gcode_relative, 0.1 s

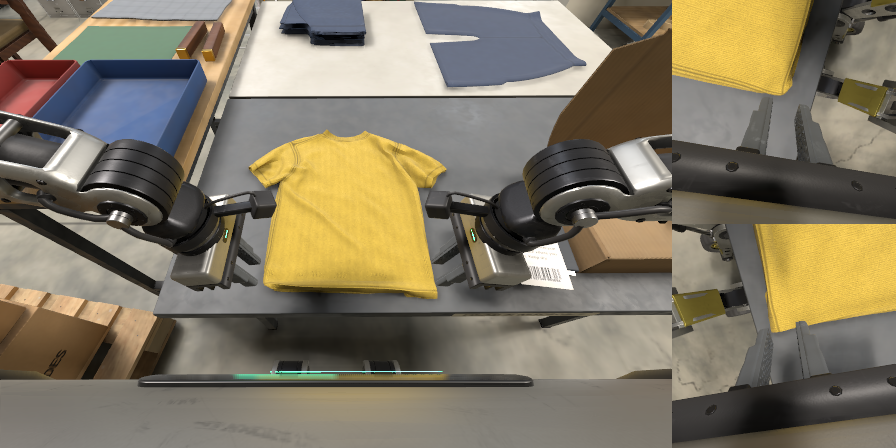R 266 -167 80, 1 21 -98, 100 0 1, 25. L 266 133 81, 0 -21 -98, -100 0 0, 25. Base. Head 0 58. Camera 109 0 467, 53 0 -85, 0 -100 0

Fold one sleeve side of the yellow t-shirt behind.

T2 G91 G1 X0.1 Y-0.1 Z0.3
